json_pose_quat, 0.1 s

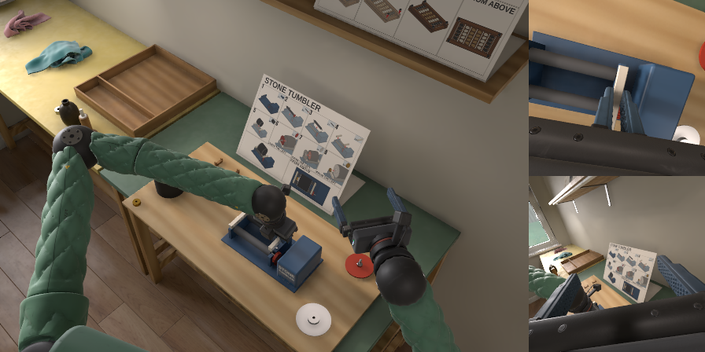R 660 -143 446, 75 66 -7, 66 -75 2, 110. L 697 73 109, 26 -4 -97, -13 -99 0, 11. Base. Camera -13 -311 1248, 57 35 -74, 52 -86 0
{"right": {"position": [0.660, -0.143, 0.446], "rotation": [0.236, -0.683, -0.265, -0.639], "gripper": 0.110}, "left": {"position": [0.697, 0.073, 0.109], "rotation": [0.009, 0.989, -0.065, 0.130], "gripper": 0.011}, "base": [0.000, 0.000, 0.000]}

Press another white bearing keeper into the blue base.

{"right": {"position": [0.660, -0.143, 0.447], "rotation": [0.236, -0.683, -0.264, -0.639]}, "left": {"position": [0.696, 0.073, 0.105], "rotation": [0.010, 0.989, -0.074, 0.129], "gripper": 0.000}}
